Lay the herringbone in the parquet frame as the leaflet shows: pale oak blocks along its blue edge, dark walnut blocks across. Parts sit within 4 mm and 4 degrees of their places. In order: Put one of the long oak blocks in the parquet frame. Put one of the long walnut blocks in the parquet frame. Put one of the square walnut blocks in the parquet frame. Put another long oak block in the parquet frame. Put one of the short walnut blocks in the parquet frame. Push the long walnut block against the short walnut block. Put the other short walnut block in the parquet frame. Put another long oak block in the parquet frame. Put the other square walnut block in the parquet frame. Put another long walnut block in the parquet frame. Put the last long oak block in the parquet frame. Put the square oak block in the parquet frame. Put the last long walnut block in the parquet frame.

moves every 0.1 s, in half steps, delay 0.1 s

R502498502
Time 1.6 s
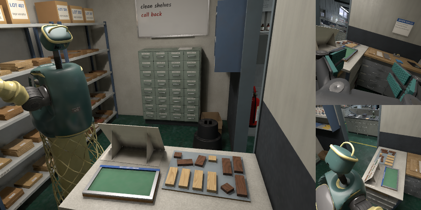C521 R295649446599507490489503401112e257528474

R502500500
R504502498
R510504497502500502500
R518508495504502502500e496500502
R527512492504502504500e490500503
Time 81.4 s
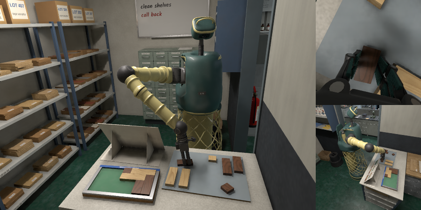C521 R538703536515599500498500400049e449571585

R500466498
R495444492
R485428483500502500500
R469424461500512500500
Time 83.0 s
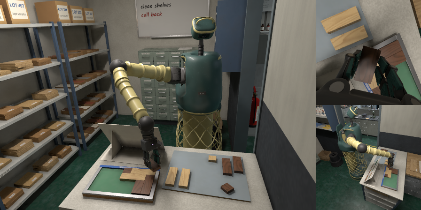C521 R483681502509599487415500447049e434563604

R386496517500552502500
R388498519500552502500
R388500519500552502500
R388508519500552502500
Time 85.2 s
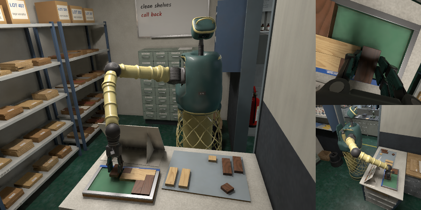C521 R431694510497599485402500519049e422570619

R504520500
R504514500
R504508502
R508502505
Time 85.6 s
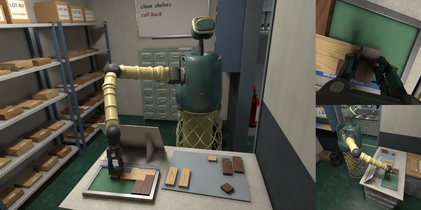C521 R431698510497599485402500519049e422572618

R511500507
R511500507
R510500507
R508498505
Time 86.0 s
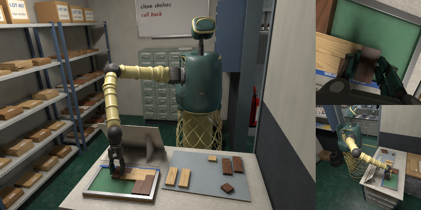C521 R433698511497599484402500519049e422572618

hold
hold
R502496502500500500500
hold
hold
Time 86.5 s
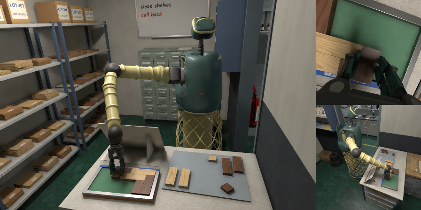C521 R433698511496599484402500519049e422571618

hold
R502498500500500500500
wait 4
R502498500500500500515
hold
hold
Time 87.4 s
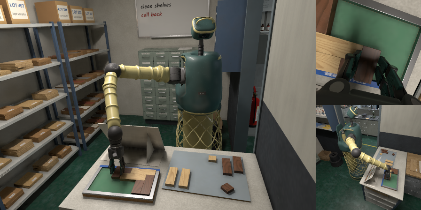C521 R433698511497599484402500519049e422571618

hold
hold
hold
R506484502502500498500
R512468503
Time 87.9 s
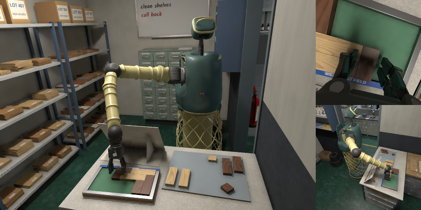C521 R433698511497599484402500519064e422571618

R530448498
R553434494
R585442487496500502500
R612462481490502503500
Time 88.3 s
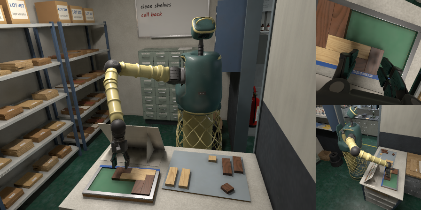C521 R441686511497599484402500519064e423566620

R624482480488504503500
R626494480488504503500
R626498482488504501500
R628498482488502501500
